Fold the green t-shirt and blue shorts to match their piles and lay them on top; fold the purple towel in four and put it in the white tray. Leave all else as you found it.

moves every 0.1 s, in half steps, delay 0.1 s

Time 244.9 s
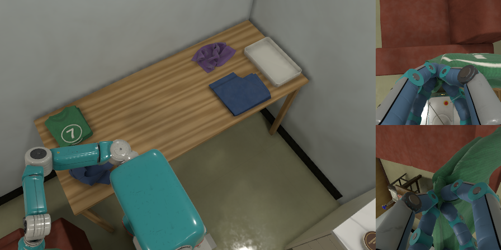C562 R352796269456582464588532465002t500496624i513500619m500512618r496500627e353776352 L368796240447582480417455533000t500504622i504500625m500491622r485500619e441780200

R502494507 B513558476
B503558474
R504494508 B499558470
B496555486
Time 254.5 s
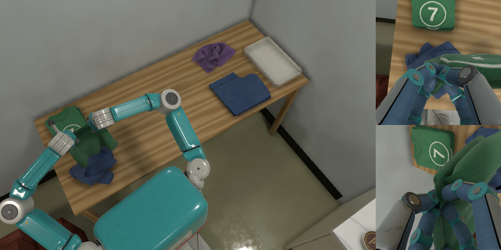C562 R395796408457582538480532407002t500497623i513500619m500512618r496500627e477776420 L370796387473582550520454586000t500504622i504500625m500491622r485500619e341780309

hold
hold
hold
hold
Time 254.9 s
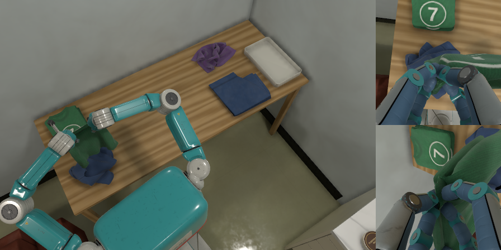C562 R395796408457582538480532407002t500497623i513500619m500512618r496500627e477776420 L370796387473582550520454586000t500504622i504500625m500491622r485500619e341780309

hold
hold
hold
hold
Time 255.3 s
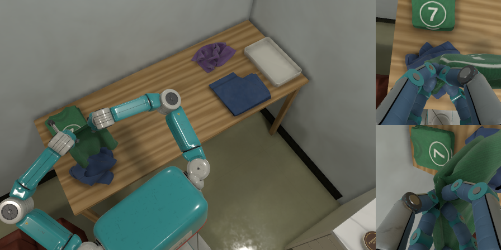C562 R395796408457582538480532407002t500497623i513500619m500512618r496500627e477776420 L370796387473582550520454586000t500504622i504500625m500491622r485500619e341780309

hold
hold
hold
hold
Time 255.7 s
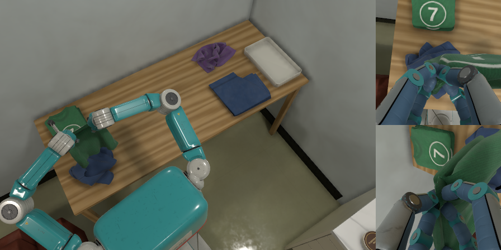C562 R395796408457582538480532407002t500497623i513500619m500512618r496500627e477776420 L370796387473582550520454586000t500504622i504500625m500491622r485500619e341780309

hold
hold
hold
hold
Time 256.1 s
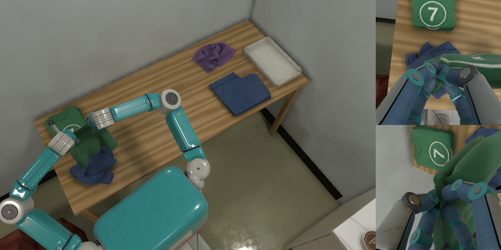C562 R395796408457582538480532407002t500497623i513500619m500512618r496500627e477776420 L370796387473582550520454586000t500504622i504500625m500491622r485500619e341780309

hold
hold
hold
B500500498
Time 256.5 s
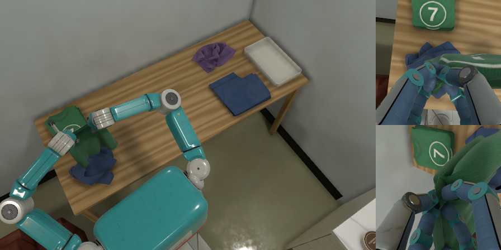C562 R395796408457582538480532407002t500497623i513500619m500512618r496500627e477776420 L370796387473582550520454586000t500504622i504500625m500491622r485500619e341780309

B502500489
B504500474
L501498499 B506499460
B508498450
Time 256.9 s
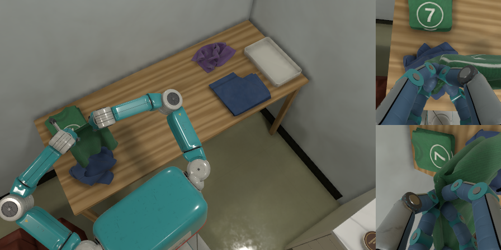C562 R398796410458582539477532408002t500497623i513500619m500512618r496500627e480776420 L372795390474582551523454586000t500504622i504500625m500491622r485500619e341780314

R504498504 L500498500 B510496443
L499498502 B511494437
B512492435
B512489438
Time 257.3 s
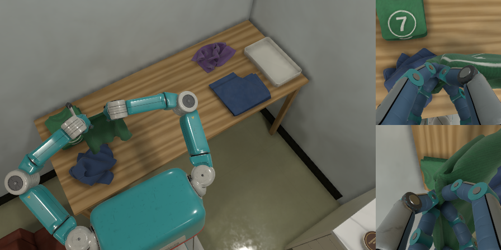C562 R415796423466582546460532414001t500497623i513500619m500512618r496500627e498776418 L386796409484582555538454580000t500504622i504500625m500491622r485500619e341780339

B512486444
R503498499 B511484448
B510481458
B510479466
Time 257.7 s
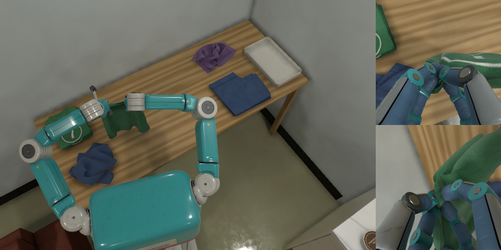C562 R438796434477582553442532425001t500497623i513500619m500512618r496500627e518776411 L407796427497582557555454569000t500504622i504500625m500491622r485500619e347780369

B509477474
R502496501 L496496499 B508476487
B506475495
B505474507
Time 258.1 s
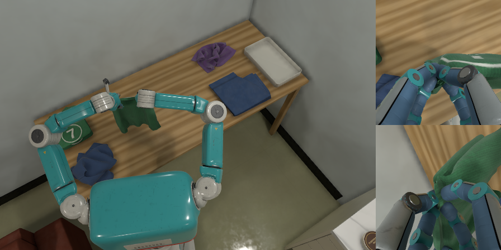C562 R449796439483582555434532432001t500497623i513500619m500512618r496500627e526776406 L417796435503582557562454563000t500504622i504500625m500491622r485500619e352780383

B506474518
L495496496 B508474531
R502498501 B509475549
B511476565
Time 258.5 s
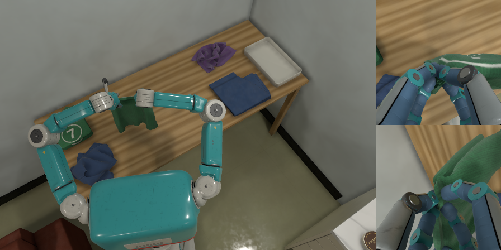C562 R447796439481582554436532430001t500497623i513500619m500512617r496500627e524776409 L415796435502582557561454565000t500504622i504500625m500491622r485500619e350780382

R499496497 L493496495 B512478572
R503498503500500500500 B513480584
R500498500 L494498499 B514482592
Rm500470474 B515485590
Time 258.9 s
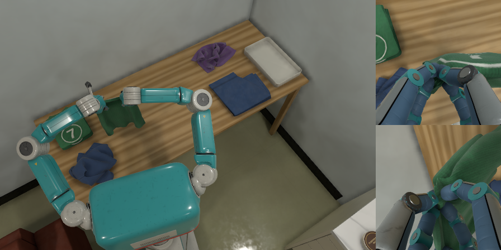C562 R427796440472582550449532420001t500497623i513500619m500512617r496500627e508776423 L396796430492582556549454574000t500504622i504500625m500491622r485500619e341780367

R502498501 B515487587
B515490584
B514492576
B512495566
